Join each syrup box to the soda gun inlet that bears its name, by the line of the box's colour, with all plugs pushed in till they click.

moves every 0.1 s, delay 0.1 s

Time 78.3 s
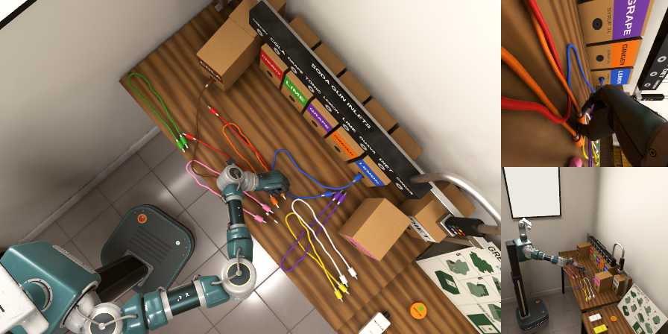C586 R537834250547572448583485553010t513530625i515565626m507544574r490540566l478539560e500761189

Rt502507500i500495500
Rt503507500i501495500
Rt503504499i500498499
Rt504519494i503483495m500500498r500500498l501501499
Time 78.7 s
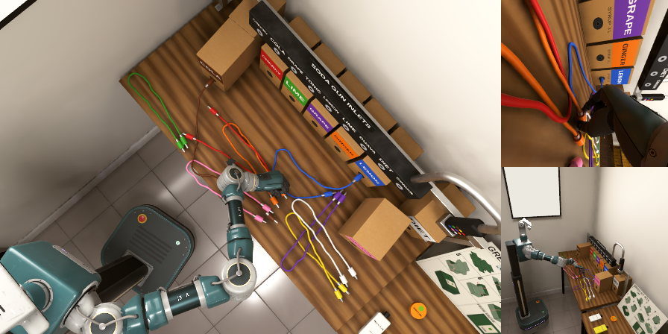C586 R537834250547572448583484553005t512533625i515563626m507544574r490540566l478539560e500761189

Rt506532486i505470487m500500497r500500497l501500497
Rt507539481i507463481l501500497
Rm500500497r500500497l501500497
Rm500500497r500500497l501500497
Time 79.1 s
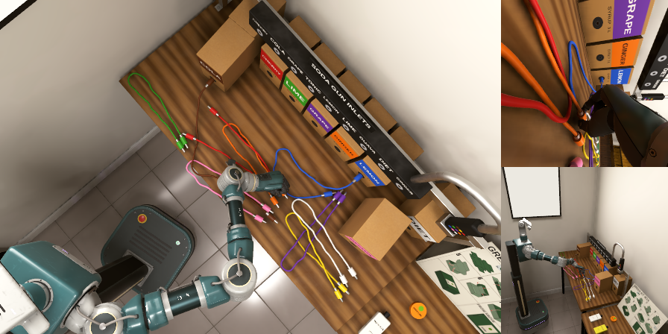C586 R537834249547572448583484553001t511536624i516562626m507544571r490540563l479539556e500761189

Rm500500497r500500497
R497495502500501501500m500500497r500500497l500500498
R494486506500502501500e500492506
R490483511498506502500m500500497r500501497l500501498
